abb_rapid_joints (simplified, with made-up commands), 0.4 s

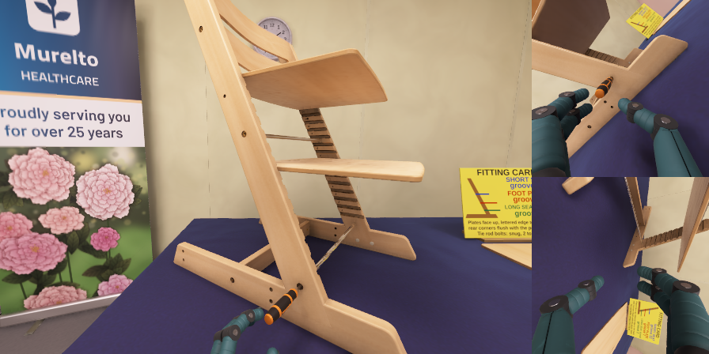R joints 0 91 -13 119 35 -17 51, 485 -388 221, 83 25 -49, 47 15 87, 46, tips 0 -32 145, 12 31 147, -12 32 146. L joints 12 21 -41 95 87 17 -30, 479 30 71, 88 -47 0, -29 -55 -78, 38, tips 0 5 144, 12 -51 147, -12 -48 147. Torso joints 484. Base. Head 5 7. Camera 200 9 362, 99 9 -13, 9 -100 0
T_ROB_R: MoveAbsJ [0.4,91.4,-13.3,119.1,34.8,-16.6,51.2], v10, fine, tool0;
T_ROB_R: g_MoveTo 46.2;
T_ROB_R: Set_thumb [0.0,-31.9,145.4];
T_ROB_R: Set_index [11.5,31.3,146.7];
T_ROB_R: Set_middle [-11.5,31.6,146.3];
T_ROB_L: MoveAbsJ [11.7,20.9,-41.4,94.7,87.0,17.3,-29.6], v10, fine, tool0;
T_ROB_L: g_MoveTo 37.6;
T_ROB_L: Set_thumb [0.0,5.4,143.6];
T_ROB_L: Set_index [11.5,-51.0,146.6];
T_ROB_L: Set_middle [-11.5,-47.6,146.8];
Set_torso [483.7];
Set_base [0.0,0.0,0.0];
Set_head [5.4,7.3];

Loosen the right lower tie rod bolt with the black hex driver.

T_ROB_R: g_MoveTo 46.3;
T_ROB_R: Set_thumb [0.0,-31.6,145.5];
T_ROB_R: Set_index [11.5,31.1,146.7];
T_ROB_R: Set_middle [-11.5,31.3,146.2];
T_ROB_L: MoveAbsJ [13.8,23.9,-43.0,92.1,74.8,19.6,-41.6], v40, fine, tool0;
T_ROB_L: g_MoveTo 37.7;
T_ROB_L: Set_thumb [0.0,5.5,143.6];
T_ROB_L: Set_index [11.5,-51.2,146.5];
T_ROB_L: Set_middle [-11.5,-47.9,147.2];
Set_base [0.0,-0.1,0.0];
Set_head [5.3,7.3];
